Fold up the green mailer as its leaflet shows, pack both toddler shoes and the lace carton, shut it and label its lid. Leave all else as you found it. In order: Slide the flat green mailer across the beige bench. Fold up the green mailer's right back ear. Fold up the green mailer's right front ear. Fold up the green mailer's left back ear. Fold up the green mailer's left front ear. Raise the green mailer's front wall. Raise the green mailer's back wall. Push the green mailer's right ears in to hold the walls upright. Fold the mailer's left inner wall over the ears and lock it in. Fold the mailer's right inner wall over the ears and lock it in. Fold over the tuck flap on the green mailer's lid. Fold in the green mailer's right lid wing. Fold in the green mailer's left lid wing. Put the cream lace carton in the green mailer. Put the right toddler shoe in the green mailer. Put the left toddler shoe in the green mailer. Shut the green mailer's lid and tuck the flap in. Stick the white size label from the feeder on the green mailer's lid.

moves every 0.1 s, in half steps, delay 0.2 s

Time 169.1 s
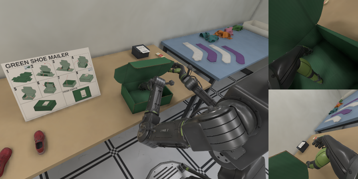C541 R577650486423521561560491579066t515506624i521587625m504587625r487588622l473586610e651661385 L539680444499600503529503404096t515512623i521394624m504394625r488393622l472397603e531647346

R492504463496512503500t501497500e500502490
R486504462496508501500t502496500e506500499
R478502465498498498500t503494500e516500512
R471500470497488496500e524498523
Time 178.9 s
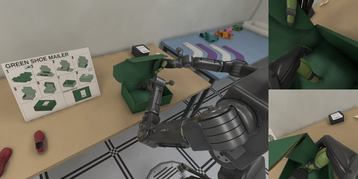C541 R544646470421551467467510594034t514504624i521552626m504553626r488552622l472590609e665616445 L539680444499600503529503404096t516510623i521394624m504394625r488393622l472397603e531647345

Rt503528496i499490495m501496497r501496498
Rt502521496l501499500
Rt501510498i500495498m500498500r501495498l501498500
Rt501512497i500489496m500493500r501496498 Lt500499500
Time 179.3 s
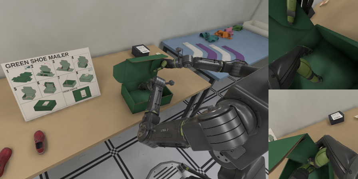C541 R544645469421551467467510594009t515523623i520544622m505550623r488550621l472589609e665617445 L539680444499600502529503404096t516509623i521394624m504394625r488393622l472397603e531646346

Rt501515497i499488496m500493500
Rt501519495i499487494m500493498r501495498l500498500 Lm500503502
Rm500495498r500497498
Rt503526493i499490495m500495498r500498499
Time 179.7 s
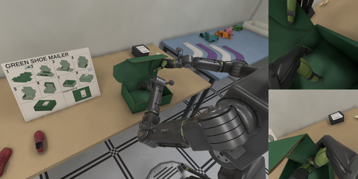C541 R544645470421551467467510594006t515523623i520542623m505546623r488549621l473587609e665617445 L539680444499600502529503404096t516508623i521394624m504394625r488393622l472397603e531646346

Rr500498499l500498500
Rt503526492m501494497
hold
Lm501504501
Ri499489494m502493496l500499500
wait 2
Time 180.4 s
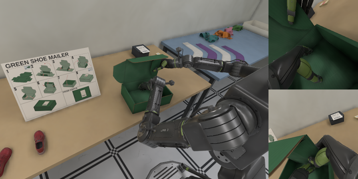C541 R544645470421551467467510594005t514523624i520542622m504545624r488549621l473583609e665616445 L539680444499600502529503404096t515508623i521394624m504393625r488393622l472397603e531646346

hold
Rm500492496l500499500
Re498520490
Re495538481
Re492544477
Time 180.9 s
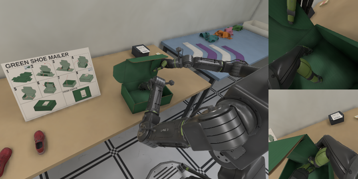C541 R544645470421551467467510594005t515524624i520542623m505545624r488549621l473582609e665616445 L539680444499600502529502404096t516509623i521394624m504393625r488393622l472397603e531646346

Re490546475 Lm501504502
Rm499492495r500498499l500499500e488546472
Re485546470
Re483542470
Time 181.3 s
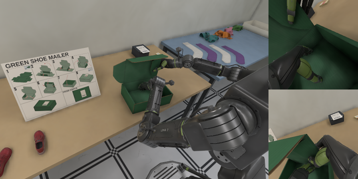C541 R544645470421551467467510594005t515524624i520542623m506545624r488549621l473582609e664625440 L539680444499600502529502404096t516509623i521394624m504394625r488393622l472397603e531647346

hold
Rm500491494l500499500 Lm500504502
hold
Lm500504503
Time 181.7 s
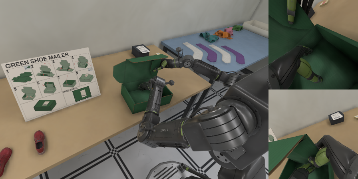C541 R544645470421551467467510594005t515524624i520542623m505545624r488549621l473581609e661633435 L539680444499600502529502404096t516508623i521394624m504393625r488393622l472397603e531647346

hold
Rt503525493i498490495r500498500l500499500
Lt500501500
Rt502522494i498491495r500499500l500499500 Lt500503500m501504501
R500500498t501511498i499496498m501496498 Lt500504500
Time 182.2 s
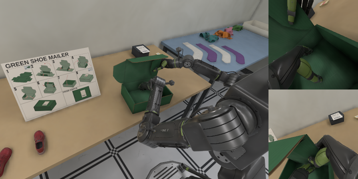C541 R544645470421551467467510594005t515523624i521542622m504545624r487549621l473580609e661633435 L539679444499600503529503404096t516508623i521394624m504394626r488393622l472397603e531647346

R504500499t500499500i500501500m500501500r500501499l500501500
R514500500502500502500t500498500i500502501m500503500r500503500l500504500 Lt500502499
R524498500504500501500t500496499i500504501m499505500r500505500l500506500
R535494503507500503500t500491499i501519501m499522501r498520500l501509500
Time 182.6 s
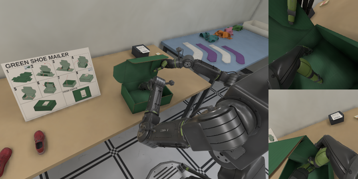C541 R545645469421551467467510594008t515521624i521542623m504546624r487549621l473580609e661633435 L539680444499600503529503404096t515512623i521394624m504394625r488393622l472397603e531647345

R546490507t501480499i499542499m499534500r498536500l500516496
R561484515504500501500t501467498i498548498m500538500r500533500l499514495
R572478519506500501500t502471498i499544500m501534501r500530501l500510496 Lt500500501
R576474521508500499500t500485498m501526500r500519501l501506497 Lm500503501
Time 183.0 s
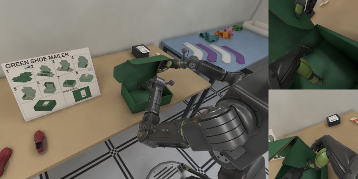C541 R553644471420551469467506594050t515506624i522570625m503572625r486576622l472594607e669632434 L539680444499600503529503404096t515513622i521394624m504394625r488393622l472397603e531647345

R570474520508500499500t500499500m501518500r501515499l500507496
R545480513506498499500i500503499m500509499r501511499
R517492503t500503501r501507499 Lt500499500
hold
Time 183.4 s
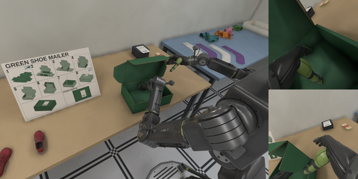C541 R569639476420553472468501595096t515486622i521604625m504605625r487601622l472602604e683625434 L539680444499600503529503404096t515513623i521394624m504393625r488393622l472397603e531647345

Lm501504502
hold
R500500500
hold
hold
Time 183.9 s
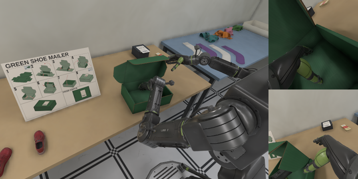C541 R570639476420553471467501594096t516488623i521603625m504606625r487607622l472602604e685623434 L539680444499600502529503404096t515512623i521394624m504393625r488393622l472397603e531647345

hold
R498498498 Lt500499500
Lt500498500
hold
Lt501497501
Lt501497501
Lm501505503
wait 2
Lt500499500
hold
Lm501504501
hold
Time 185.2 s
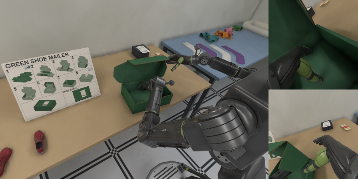C541 R570639476420553471467501594096t516488623i521603625m504606625r487607622l472602603e686623434 L539679444499600503529503404096t516509623i521394624m504394626r488393622l472397603e531647345

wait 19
Lt499499500
hold
hold
hold
Lm501504501
hold
hold
Lt500498501
hold
Lm501504502
Lt500499500
hold
hold
hold
hold
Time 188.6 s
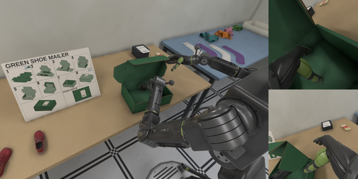C541 R570639476420553471467501594096t516488623i521604625m504606625r487607622l472603603e685623434 L539680444499600502529502404096t515508623i521394624m504393625r488393622l472397603e531647346

hold
Lm501505503
hold
hold
hold
hold
hold
Lm501504501
hold
hold
hold
hold
Lt501499500
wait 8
R510500470509490495500 L495486483493498495500t499488502i500511501m500513500r500512500l500510505
R519502440516480487500 L490450471495496493500t499489502m500512500
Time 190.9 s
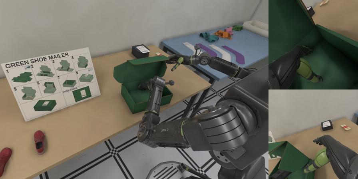C541 R570639476420553471467501594096t516488623i521604625m504606625r487607622l472603603e686623434 L539680444499600502529503404096t516508623i521394624m504394625r488393622l472397603e531647346

R526500421520476485500 L480414461503492491500t499491501i500513500m499510499r500510499l500510505
R527498415522474484500 L474402449509490491500t500496500i500505500m500505500r500510499e463492471
R529500413522472483500 L459408442514488488500i500505500m500505500r500504500l500504501
R528500417522472483500 L443418442516484485500t500497500i500504500m500505500r500505500
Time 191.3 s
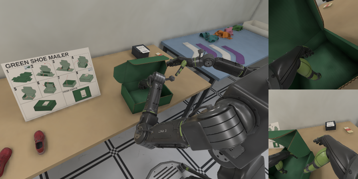C541 R575640464429563468454493588096t516488623i521604625m504606625r487607622l472603603e692620433 L536667438504600503533502406075t515498625i521408625m504406625r488405622l472408608e528646343

R526502417520472483500 L421442445518482483500t500494500i500504500m500502500
R522504420520472483500 L405464450521480481500t501476499i500512500m500506500
R509504426522470483500 L395474451523478480500t500494500i500504500m500502500r500501500
R492504434522470484500 L396476453524478482500t500505500i500498500
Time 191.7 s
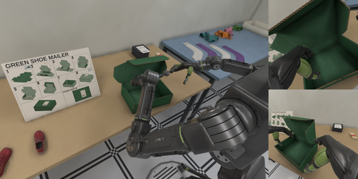C541 R582641446445577466435487575096t516488623i521604625m504606625r487607622l472603603e699613432 L523652426513597518544510411066t515493625i521413625m504411625r488411621l472411609e520646332

R468504450520472485500 L396480455524478482500
R444506464520474483500 L399484461523478480500
R425508473522472483500 L409488474523478480500
R418508478522472484500 L424492490526476482500
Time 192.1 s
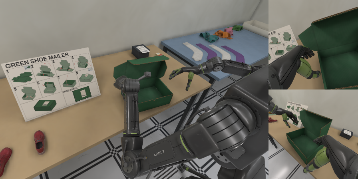C541 R579643434462588470420485558096t516488623i521604625m504606625r487607622l472603603e695614434 L501647418523590538560518422064t515492625i521413626m504413625r488412621l472411609e515646315

R414508481522472484500 L440498505526476482500
R416508481522474484500 L454504517525476480500
R418512480522474484500 L459506524523476480500
R419518486520474485500 L462506528524478482500
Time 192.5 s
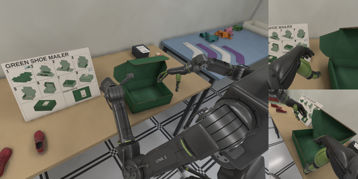C541 R561646430480596479408489537096t516488623i521604625m504606625r487607622l472603603e671622441 L485645417527577558575521437065t515493625i521413625m504413625r488412621l472411609e517647309

R425538501520474485500 L462504532526478482500
R436560516520474485500 L467504537526476482500
R452580528518478487500 L474504544526476482500
R468592531515482492500e462508488 L477504550526476482500
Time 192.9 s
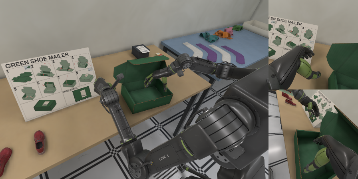C541 R544653429495599491401497516096t516488623i521604625m504606625r487607622l472603603e647622443 L476646425526560576587519455065t515493625i521413625m504413625r488412621l472411609e523651315

R485598521508490497500 L480504556525476480500
R497596509 L485504559523476480500e523498559
R504580501500500500500 L488502554522480484500e512492549
R504556501 L491500544518484487500e511492543
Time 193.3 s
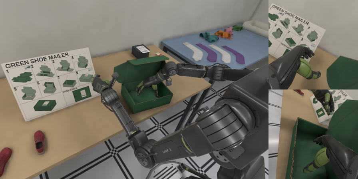C541 R537673434502600500400502505096t516488623i521604625m504606625r487607622l472603603e637624440 L470647437519541589596511474065t515493625i521413625m504413625r488412621l472411609e531653328

R504530499 L496500525511490492500e508494527
L499500508e504498512
R508524499m500503502 Le501500504
Rm500504502
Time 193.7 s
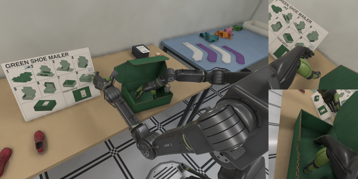C541 R537680434499600501400498505096t516488623i521604625m504604624r487607622l472603603e637628437 L468647445513529595599506485065t515493625i521413625m504413625r488412621l472411609e533652336

hold
Rt499500500m500505502
Rm500506502
L498500502
R508524499498500490500m500507502
Rm499508501
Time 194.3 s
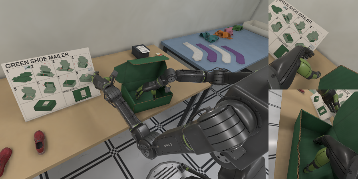C541 R537680435497600501400497505096t515488623i521604625m504604625r487607622l472603603e638628437 L468647445513529595599506485065t515493625i521413625m504413625r488412621l472411609e533652337

hold
Rm499509500
Rm499509500
Rm499510500
hold
Rm499511500
Rm499511499
hold
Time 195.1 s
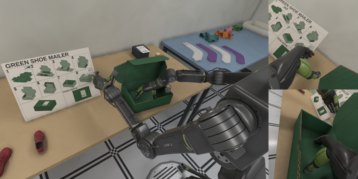C541 R537680435497600502400497504096t515488623i521604625m504604626r487607622l472603603e638629437 L468647445513529595599506485065t515493625i521413625m504413625r488412621l472411609e533651337

Rm499508499 L498500500
Rt500501500 L510500498500498500500e507504495
Rm499501501 L528500496e518512487
Ri501502499m500498501 L532502487502496500500e530516483
